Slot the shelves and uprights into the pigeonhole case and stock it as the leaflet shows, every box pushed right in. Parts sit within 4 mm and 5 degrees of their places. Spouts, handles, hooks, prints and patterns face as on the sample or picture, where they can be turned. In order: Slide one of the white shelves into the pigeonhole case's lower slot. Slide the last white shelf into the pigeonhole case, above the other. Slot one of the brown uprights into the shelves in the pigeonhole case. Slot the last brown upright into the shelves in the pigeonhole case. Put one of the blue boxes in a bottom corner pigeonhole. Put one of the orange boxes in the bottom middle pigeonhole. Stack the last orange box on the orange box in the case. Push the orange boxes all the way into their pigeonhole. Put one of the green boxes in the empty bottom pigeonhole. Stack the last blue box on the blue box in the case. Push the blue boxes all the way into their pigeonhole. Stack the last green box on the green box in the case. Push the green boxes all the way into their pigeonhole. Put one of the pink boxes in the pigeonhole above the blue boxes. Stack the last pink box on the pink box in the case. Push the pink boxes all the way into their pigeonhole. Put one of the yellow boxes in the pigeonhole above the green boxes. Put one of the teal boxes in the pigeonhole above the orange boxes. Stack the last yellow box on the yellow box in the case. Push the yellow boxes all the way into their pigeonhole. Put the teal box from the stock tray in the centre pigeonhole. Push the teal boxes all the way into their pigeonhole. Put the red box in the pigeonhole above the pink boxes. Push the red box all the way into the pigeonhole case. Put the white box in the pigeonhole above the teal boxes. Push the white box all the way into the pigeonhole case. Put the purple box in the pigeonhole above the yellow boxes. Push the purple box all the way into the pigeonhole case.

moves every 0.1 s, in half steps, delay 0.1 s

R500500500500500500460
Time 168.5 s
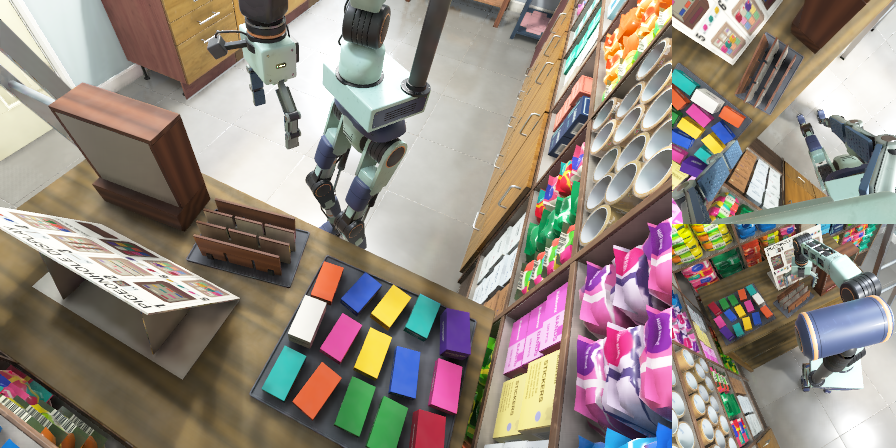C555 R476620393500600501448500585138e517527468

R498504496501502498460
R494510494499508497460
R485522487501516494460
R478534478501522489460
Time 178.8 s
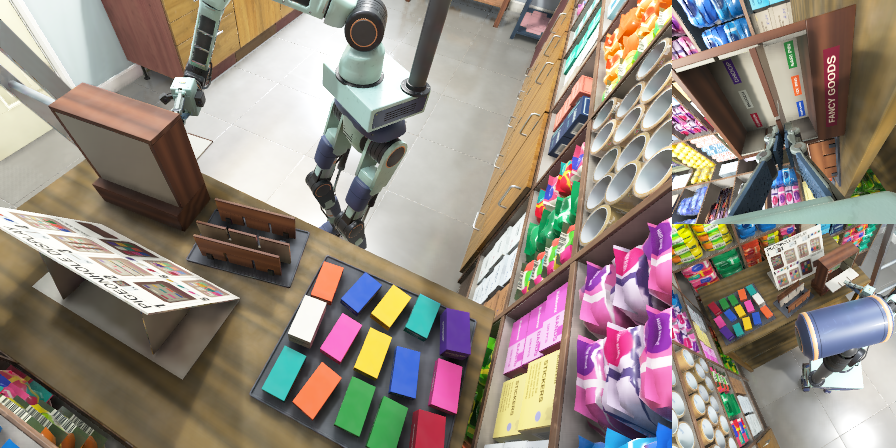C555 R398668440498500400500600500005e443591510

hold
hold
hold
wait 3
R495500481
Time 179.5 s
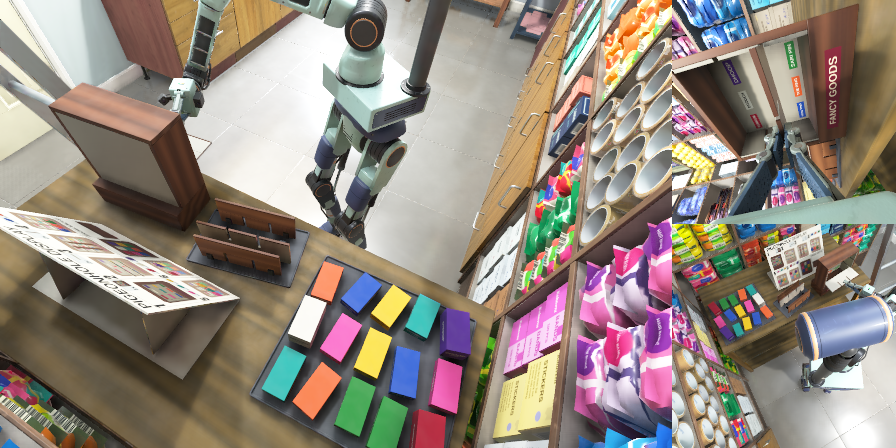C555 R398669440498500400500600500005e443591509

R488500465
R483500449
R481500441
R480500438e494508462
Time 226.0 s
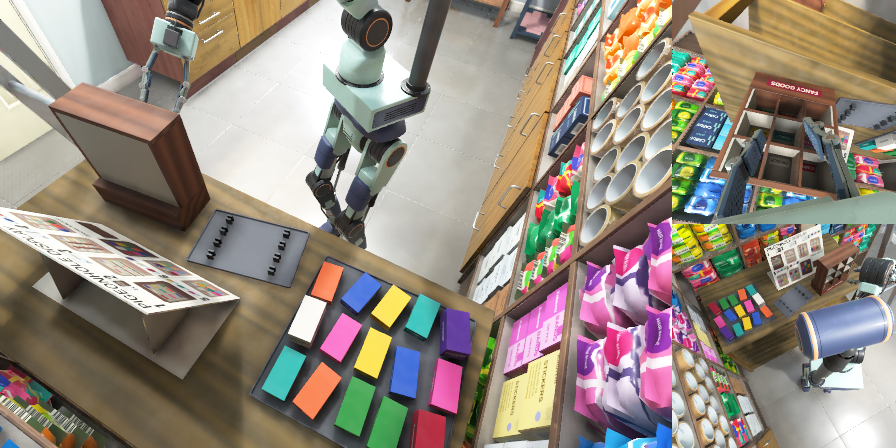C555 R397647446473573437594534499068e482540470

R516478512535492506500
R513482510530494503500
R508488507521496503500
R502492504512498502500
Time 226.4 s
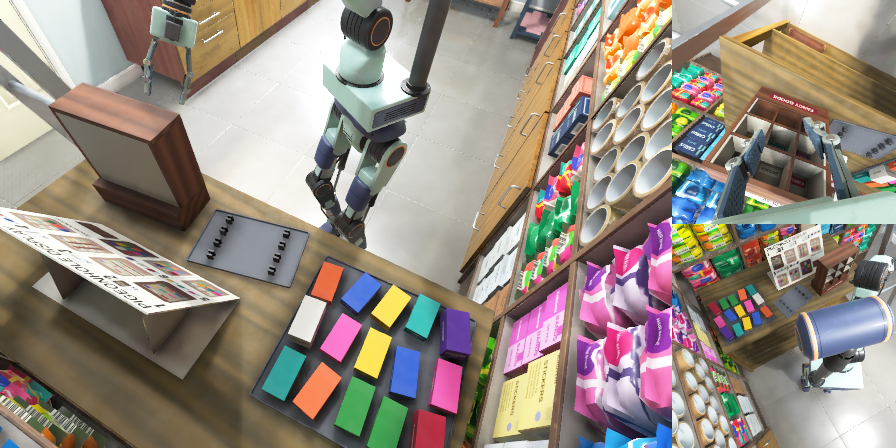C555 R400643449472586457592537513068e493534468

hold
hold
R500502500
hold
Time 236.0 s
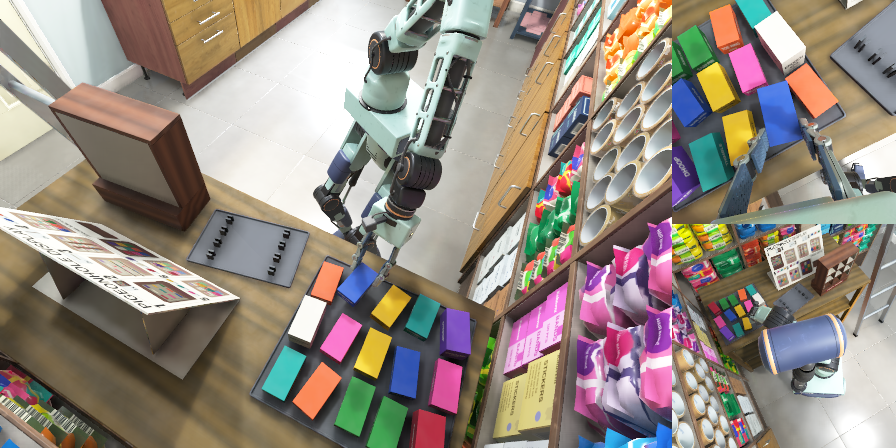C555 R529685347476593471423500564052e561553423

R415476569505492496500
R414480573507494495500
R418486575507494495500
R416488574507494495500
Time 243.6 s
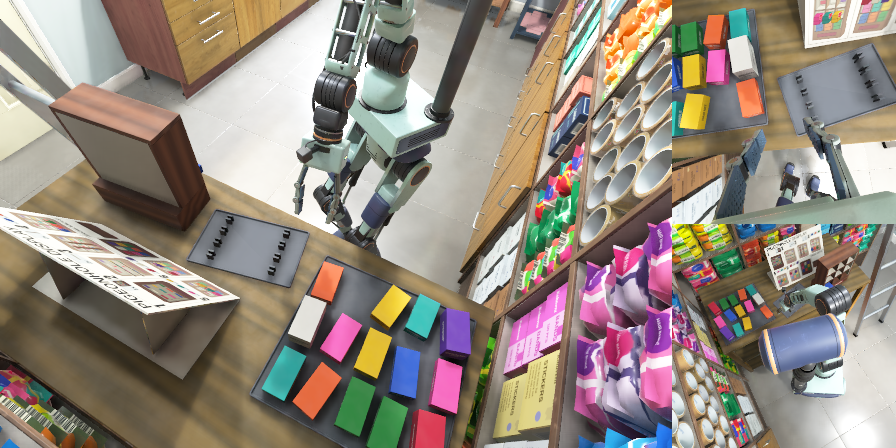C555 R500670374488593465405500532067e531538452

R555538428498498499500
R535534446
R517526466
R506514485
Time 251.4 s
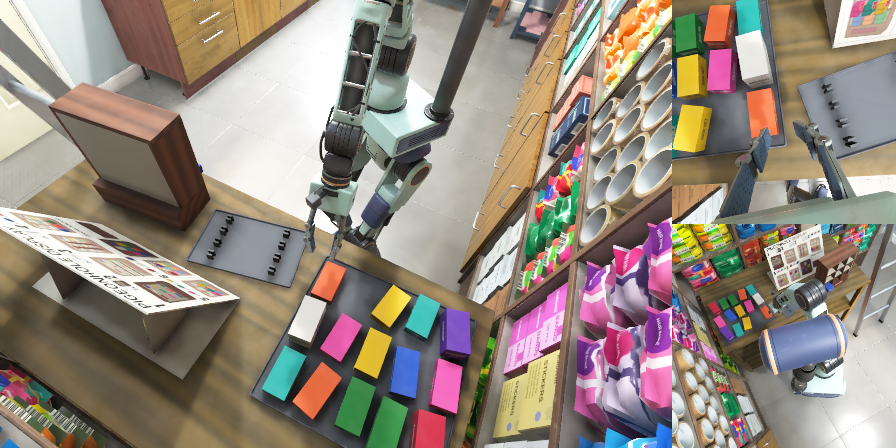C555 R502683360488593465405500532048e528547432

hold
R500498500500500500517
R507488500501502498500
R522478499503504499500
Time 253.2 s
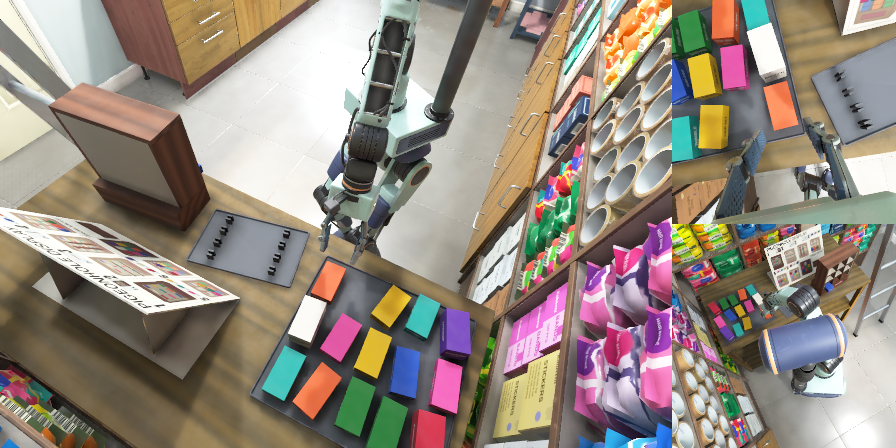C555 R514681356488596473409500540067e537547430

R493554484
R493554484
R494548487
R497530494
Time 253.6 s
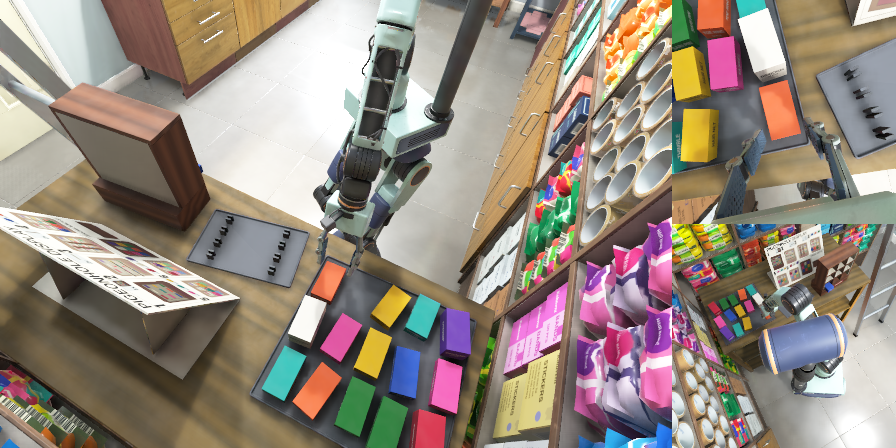C555 R512692352488596473408500540067e535553421

R499512497
hold
hold
R500500500500500500483
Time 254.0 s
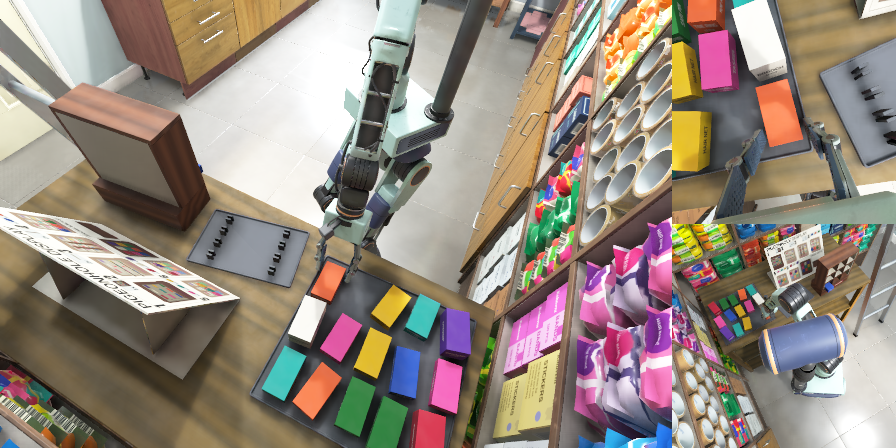C555 R512696351488596473409500540067e535556418

hold
hold
hold
hold
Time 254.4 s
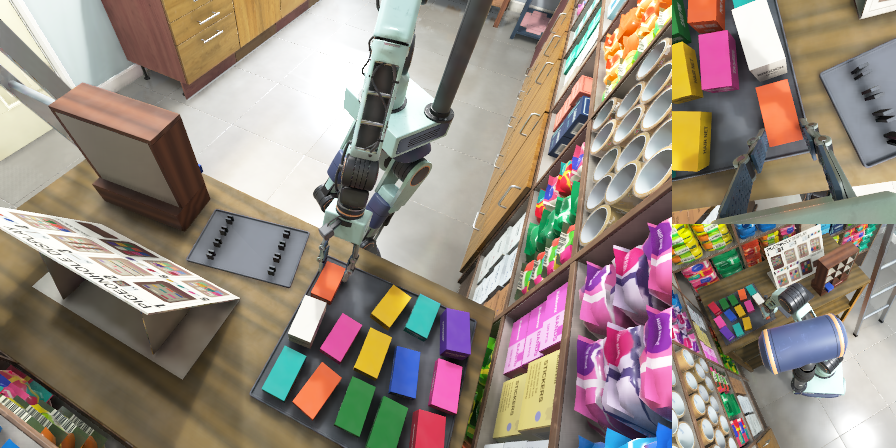C555 R512696351488596473409500540052e535556418

hold
R500484500
R496466502
R481450521
R460444542
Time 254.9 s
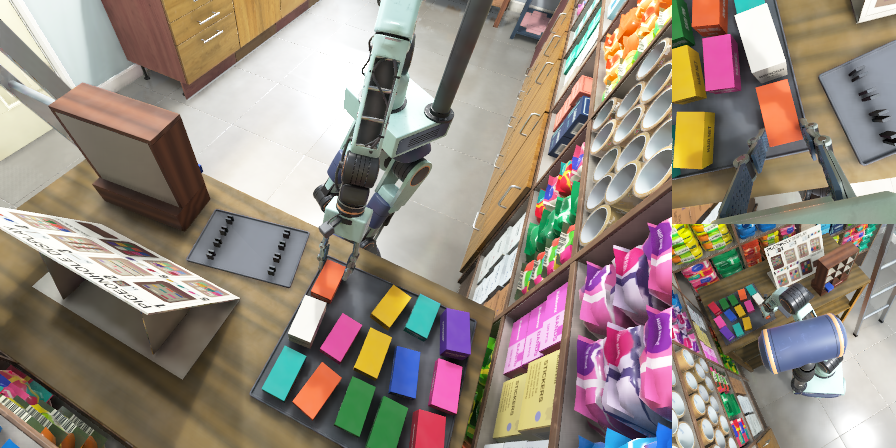C555 R512693352488596473409500540052e535554421

R442452561503498499500
R431468576
R430480582503500499500
R429484584504500498500
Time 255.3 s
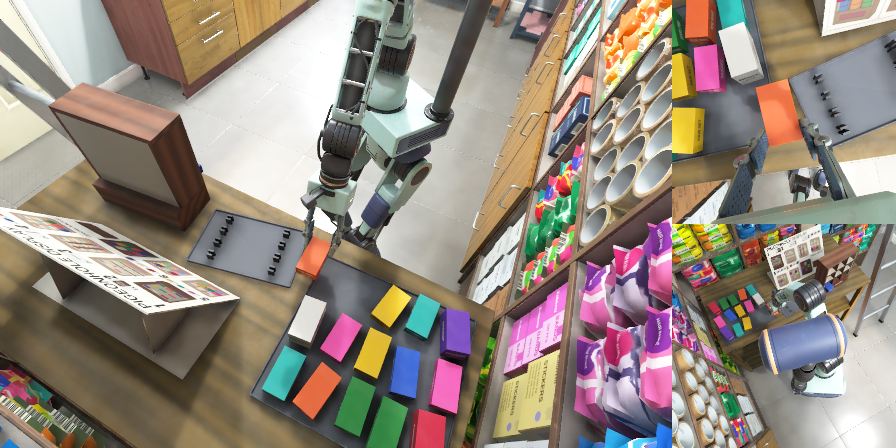C555 R500683364489596474408500539052e528546434

R430486587505500499500
R430486587505500499500
R430488587505498499500
R429490588
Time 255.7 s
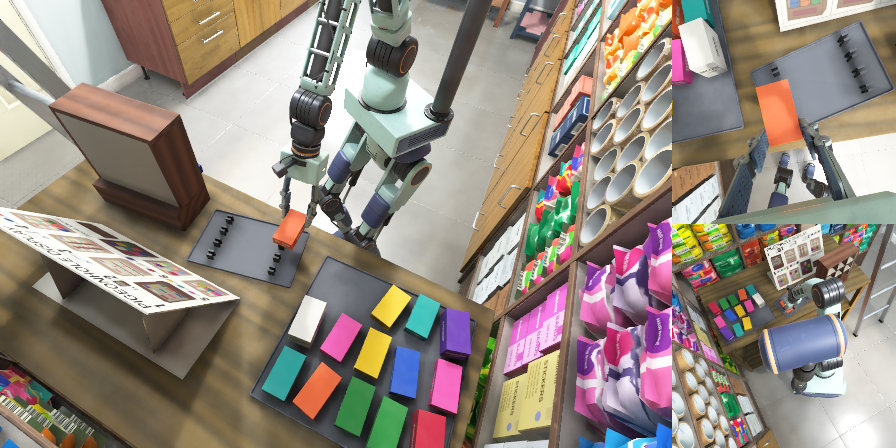C555 R486679382490597476408500539052e520542447

R431490588503500499500
R430490589504500500500
R430492587504500500500
R430494587503500499500
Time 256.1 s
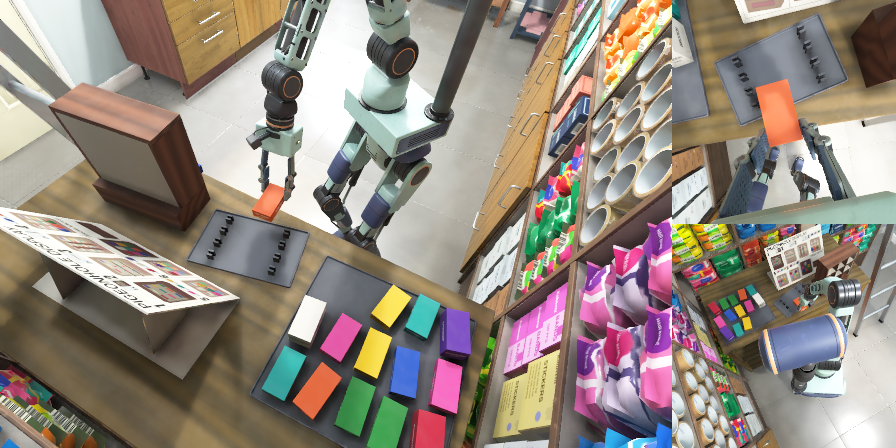C555 R471677402491597478408500538052e515541459

R430494587
R431494588
R431496588500498500500
R430496587
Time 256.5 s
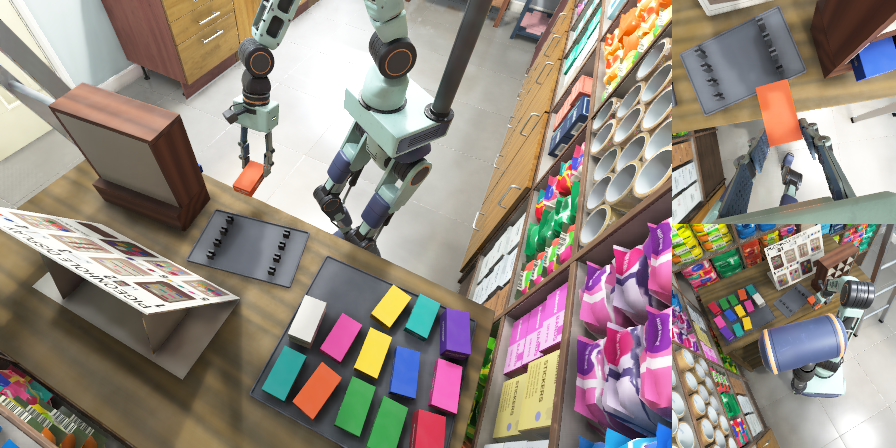C555 R456676421492597479408501538052e510541468

R428498586499500502500
R427498583498500503500
R426498582498500503500
R422498580497500501500
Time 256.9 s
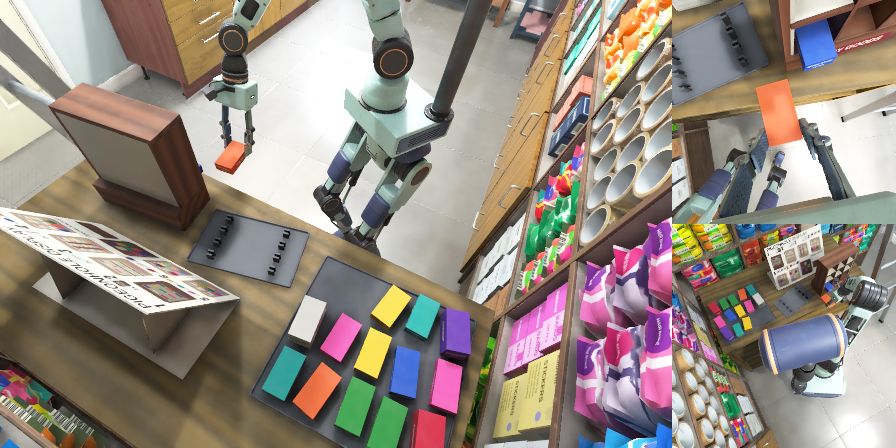C555 R440675439492597477407501537052e504543477

R417500572497500501500
R412500565496500502500
R404502542
R399502516498500503500
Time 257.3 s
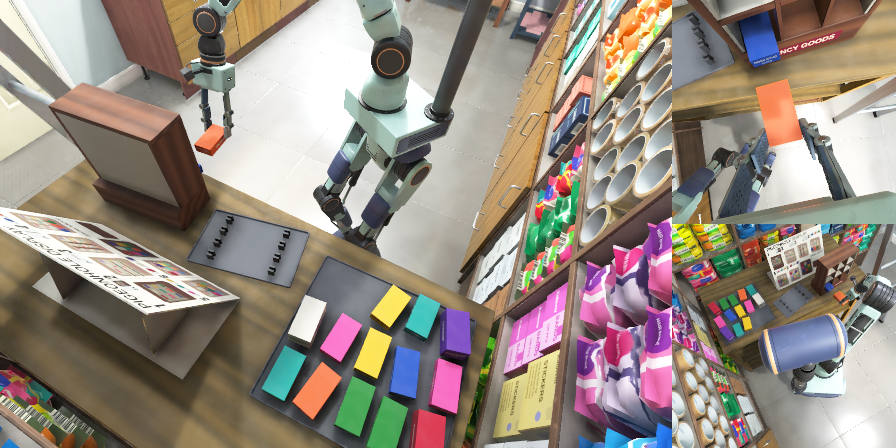C555 R423675455491596474407501537052e495550486

R410504472
R429502439
R454500435499500502500
R476500454
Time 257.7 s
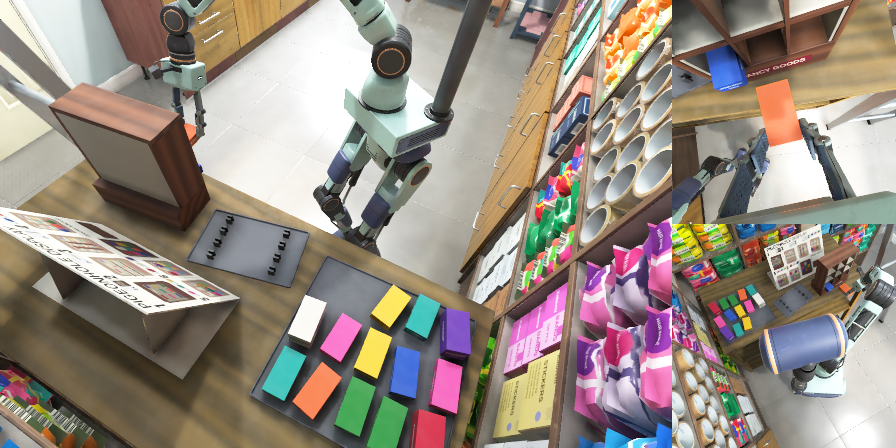C555 R404676452491596473407501536052e483560484

R491500479
hold
R501500498
hold
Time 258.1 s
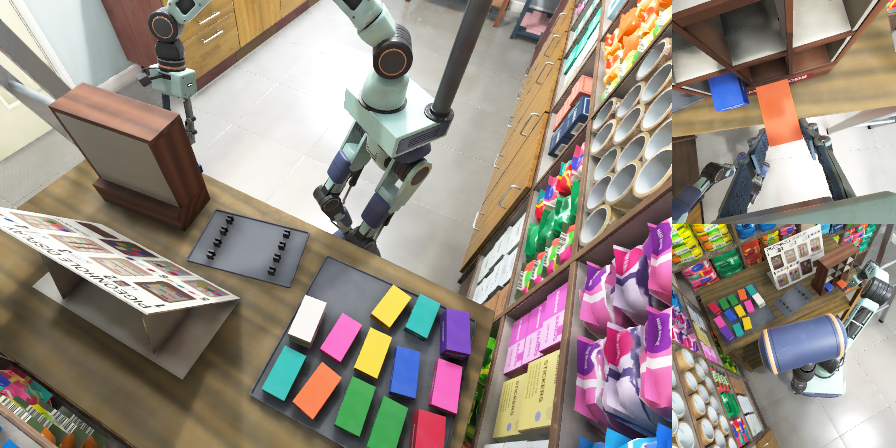C555 R400676445490596473407501536052e480562481

hold
hold
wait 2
R496502486
R493504473499498502500
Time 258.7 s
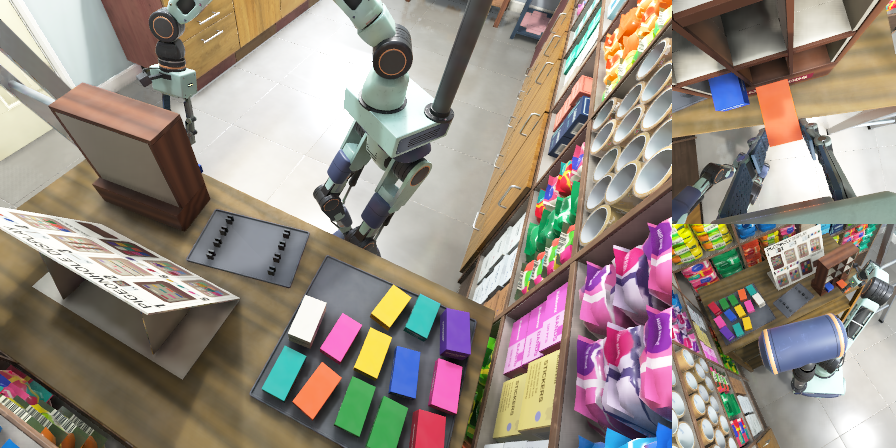C555 R400676445490596473407501537052e480562481

R485504457
R480500447
R477500439
R479502440
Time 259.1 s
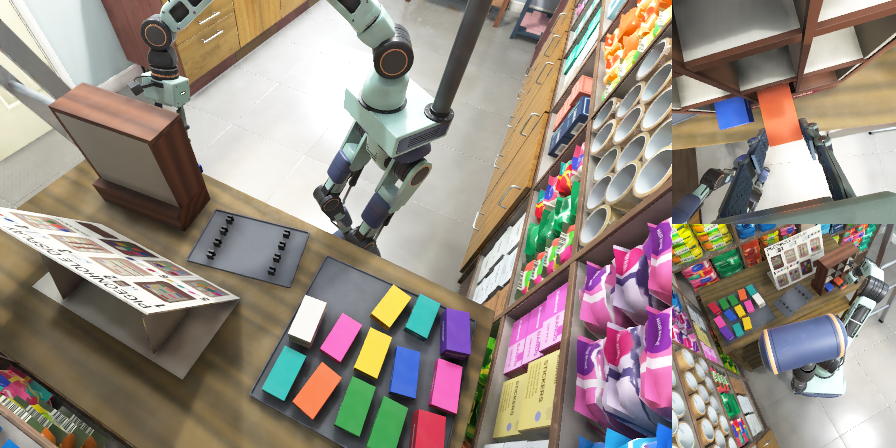C555 R397677435490596473407500536052e478564477

R482504455
R489506471
R495508485
R499508495
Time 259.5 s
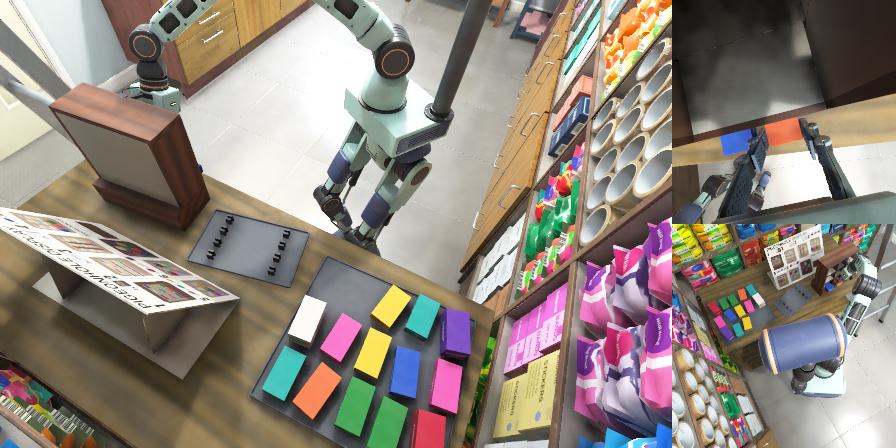C555 R394678427490596473407500536052e475569471

R500506500
hold
hold
R500500500500500500515
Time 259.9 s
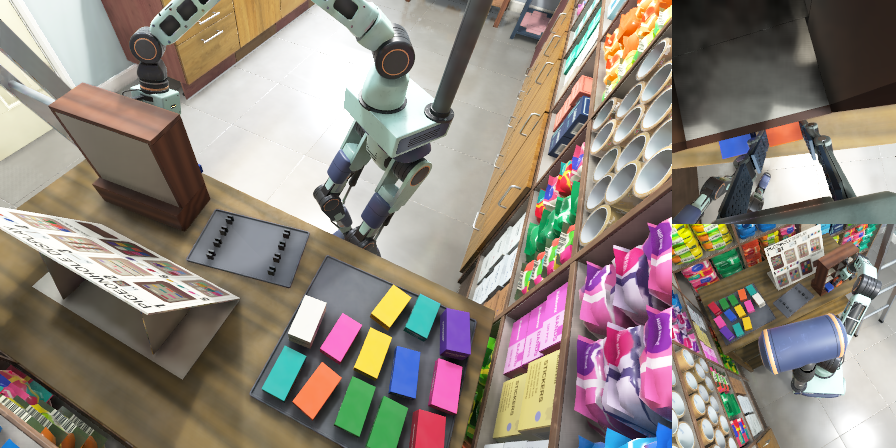C555 R394679426490596472407500536052e474569471

hold
hold
hold
hold
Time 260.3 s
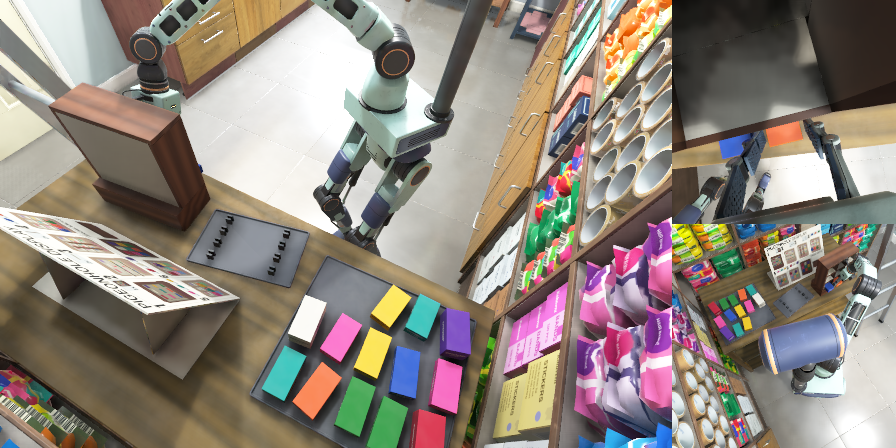C555 R394679426490596472407500536067e474569471

hold
R501484505
R508466509
R528448511
R552444509500502500500
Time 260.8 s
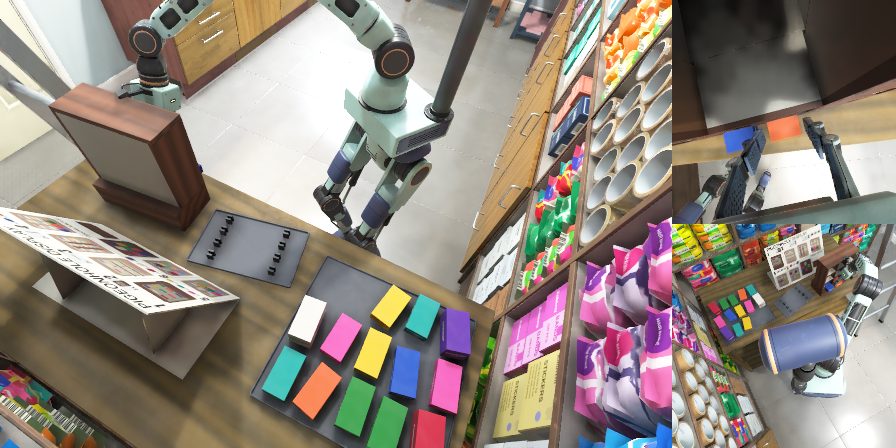C555 R395674428490596472407500536067e476567472

R581460496500504500500
R600482481498504499500
R607496469498504499500
R608500465500506500500
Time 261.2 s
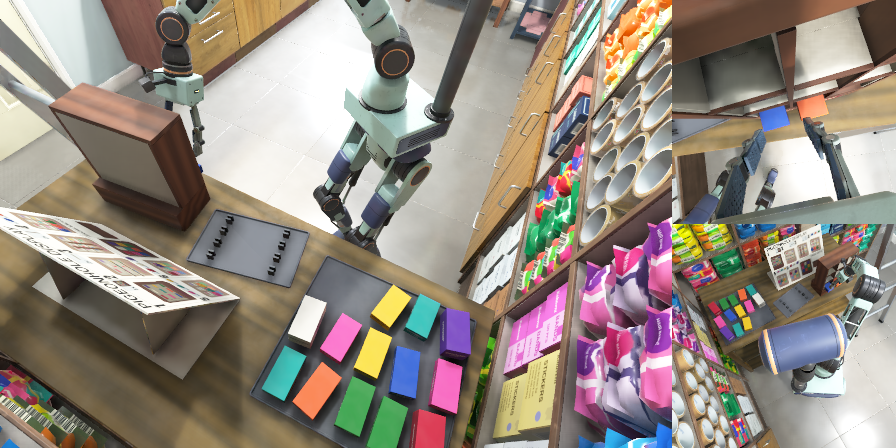C555 R413667426488595472408500538067e489554473

R605502457500506500500
R603502453498504499500
R600502451498504499500
R595504446498504499500
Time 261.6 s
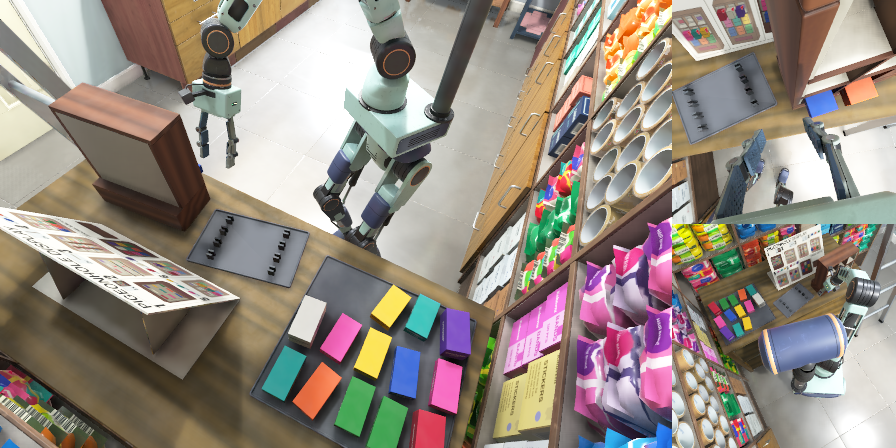C555 R436667416486595472409499542067e503544470

R595504439498504499500
R592504435498504499500
R590504432498504499500
R586506427498504499500
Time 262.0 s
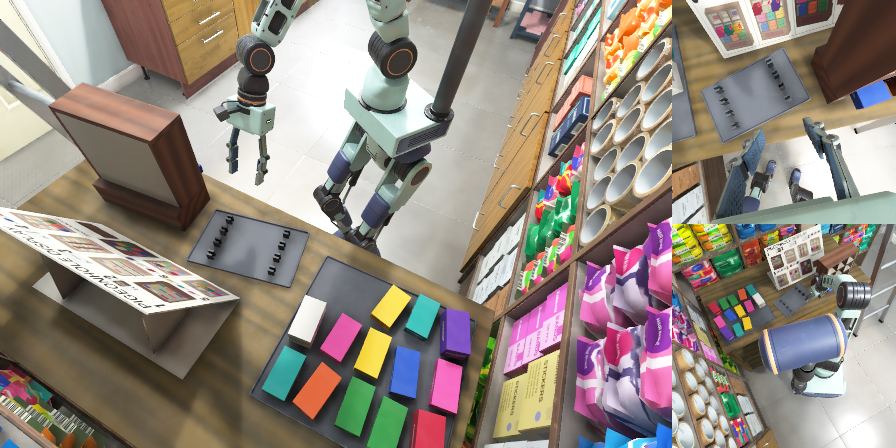C555 R456668403484595471411499545067e514540465

R583506423498504499500
R582508420498504499500
R577506417498504499500
R575506414498504499500
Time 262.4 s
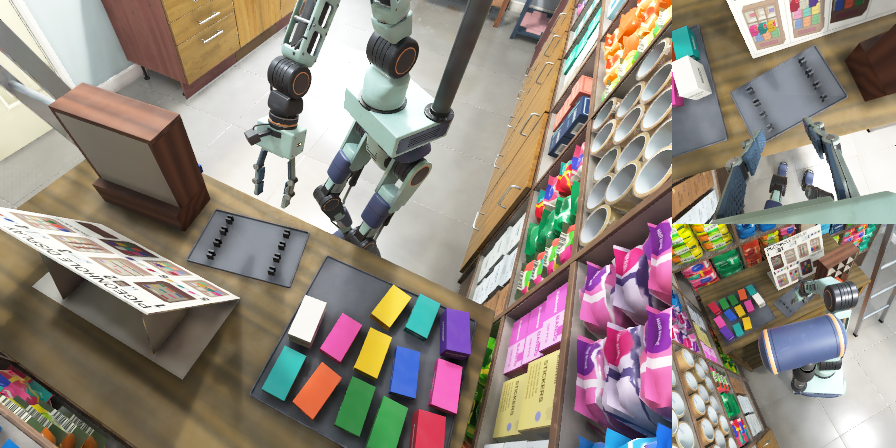C555 R474669386484594471412500548067e521539457

R570506411497506501500
R568508410
R564508405498504499500
R560508403498506499500
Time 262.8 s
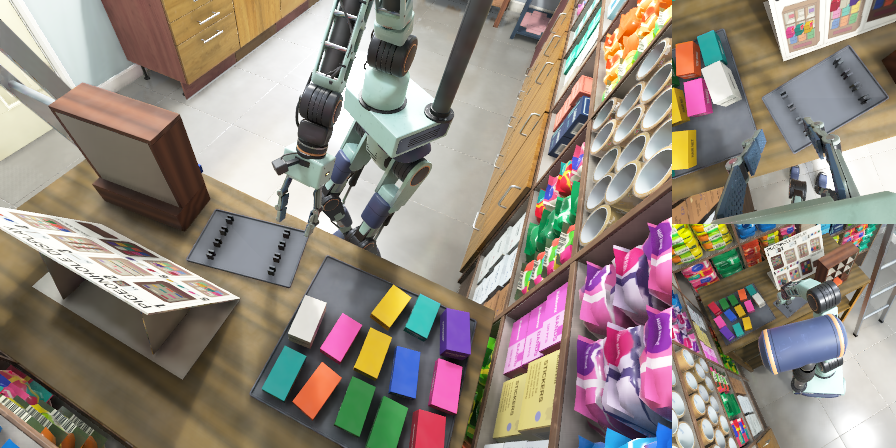C555 R489671367482594471414499551067e527541444

R557508401497506501500
R552508401497504501500
R550508397497504501500
R542510398497504501500
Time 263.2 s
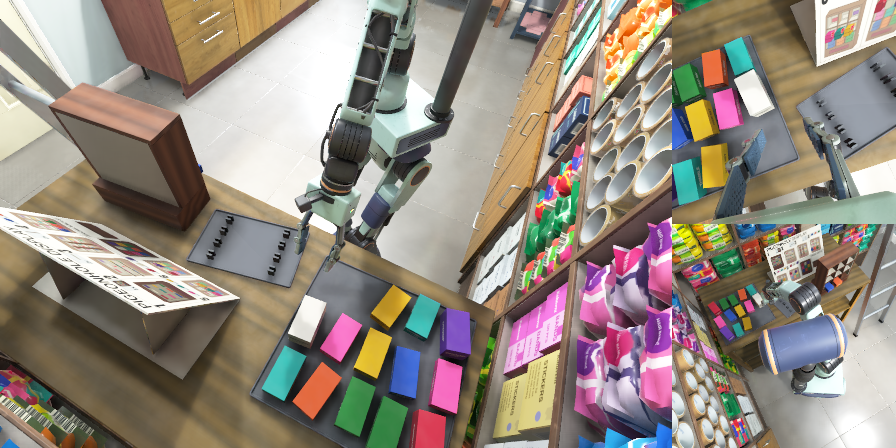C555 R500673345481594471416500555067e534547430

R539510396497504501500
R536510394497504501500
R532512392497504501500
R527514393497504501500
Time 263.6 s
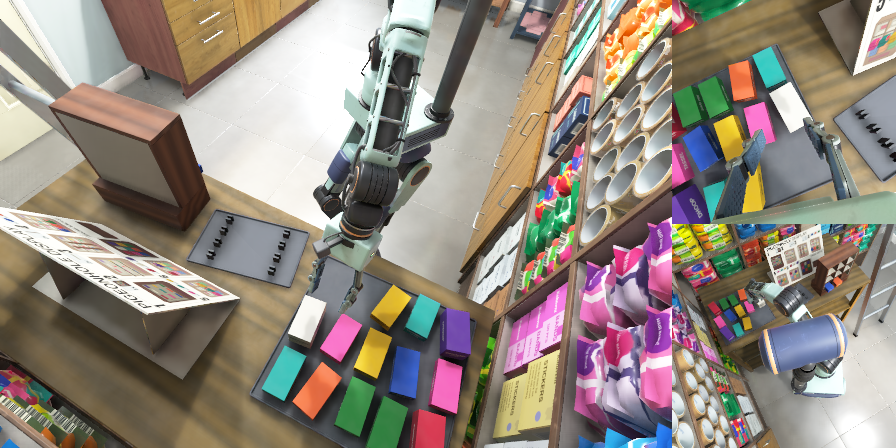C555 R508675322479594471418499558067e539558415

R520516392497504501500
R515518398497504501500
R507518423
R501514454495502501500
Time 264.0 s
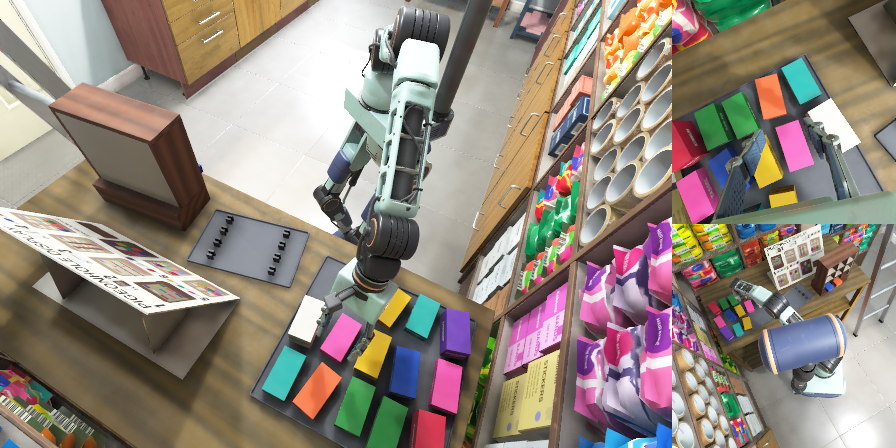C555 R513679300478593472420499560067e541576401

R499506478
R500502493497500501500
hold
hold
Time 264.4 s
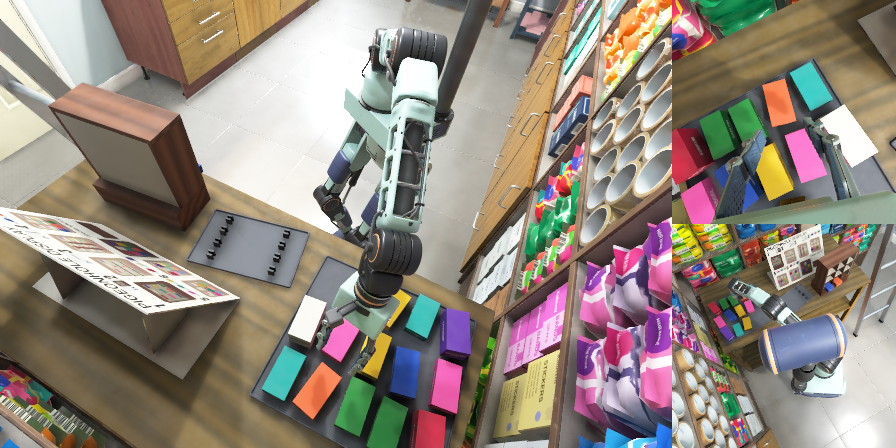C555 R513681295477593471421500561067e541583397

hold
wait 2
R493514492500500500497
R488530484
R483548481500498500500
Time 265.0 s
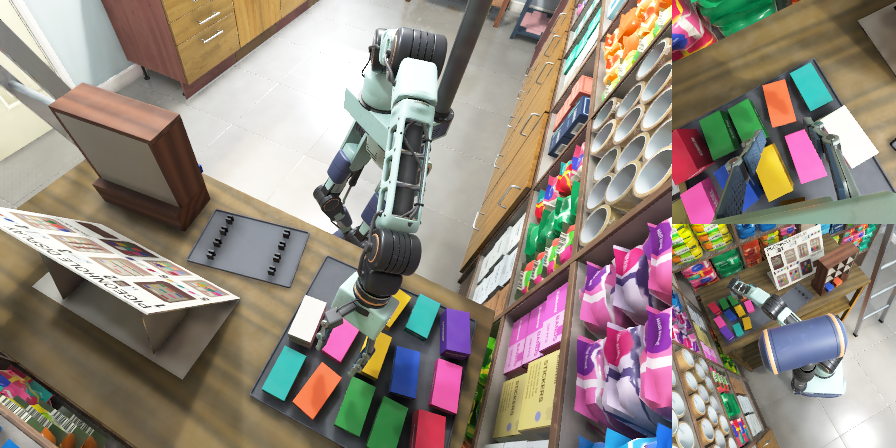C555 R512681295477593470421500561067e541584397

R482552478
R484554479
R489548482
R494530490
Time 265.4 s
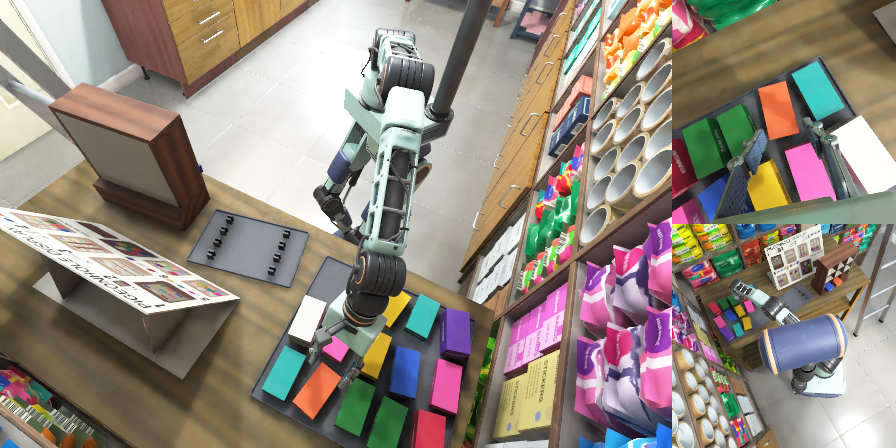C555 R508693291477593471420500560064e538595392

R498514496
hold
hold
hold
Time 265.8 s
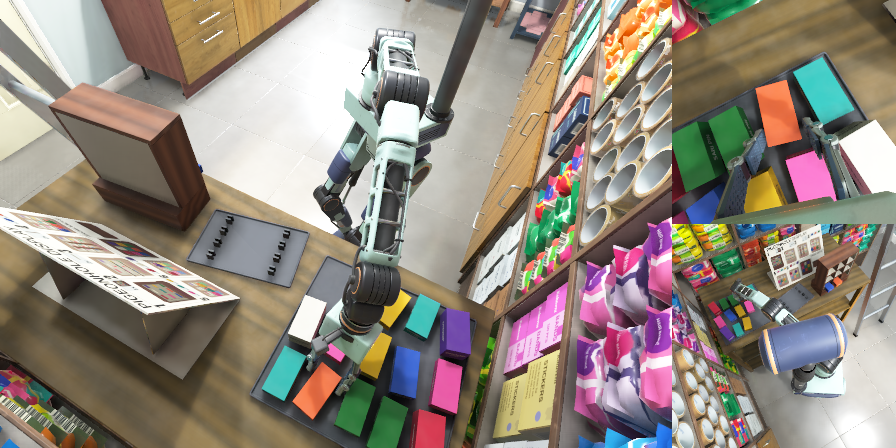C555 R508697289477593470420500560064e537599391

R500500500500500500486
hold
hold
hold
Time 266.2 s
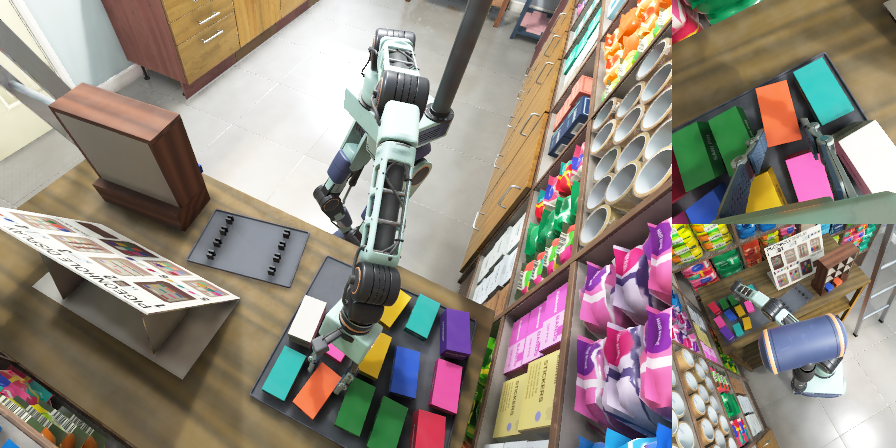C555 R508697289477593470420500560053e537599391

hold
hold
R500482500
R499462502
R499432511500498500500
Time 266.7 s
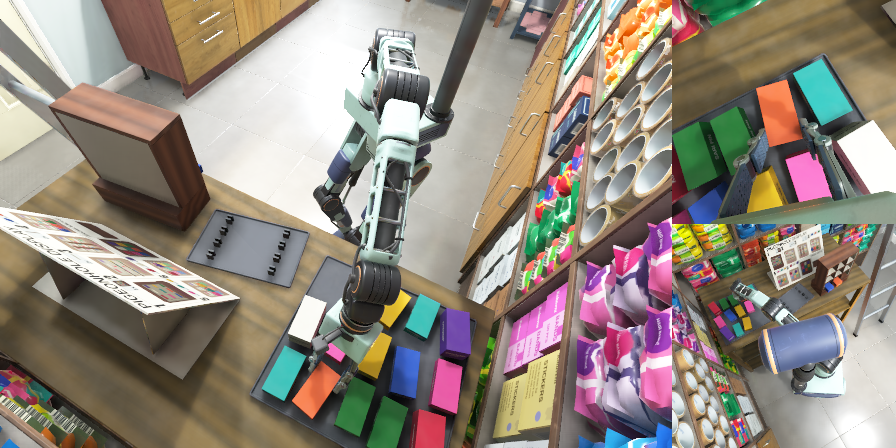C555 R508694289477593470420500560052e537599391

R495412525
R489414551500498500500
R483428578500496500500
R477446593501496498500
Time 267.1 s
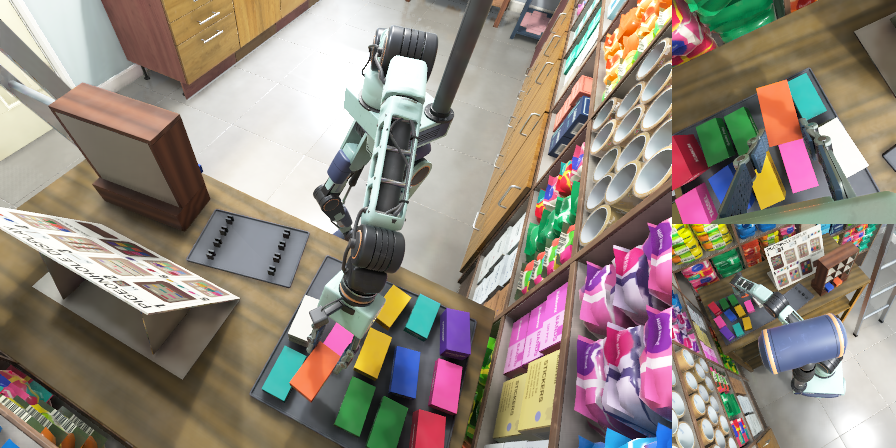C555 R506678297478593469419500559052e537583398

R474456598501496498500
R471468603503496499500
R471474603502496501500
R468480604502496501500
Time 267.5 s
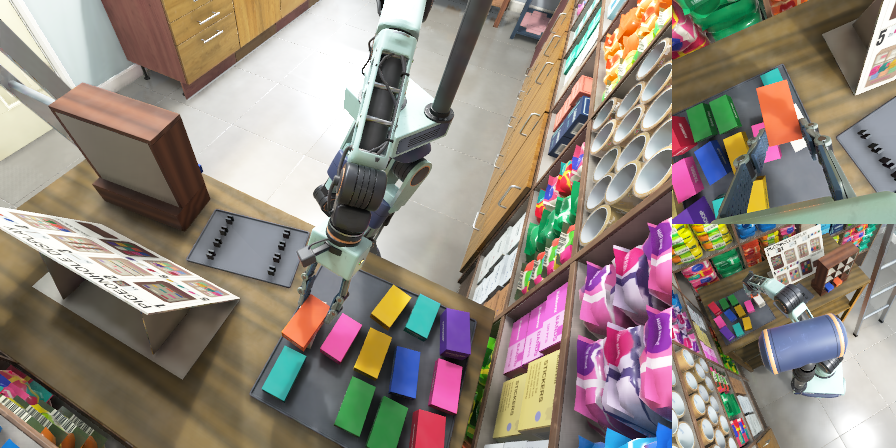C555 R500669319479593468417501556052e535561413

R465482605503496499500
R463486605503496499500
R461488604
R461492604503496499500
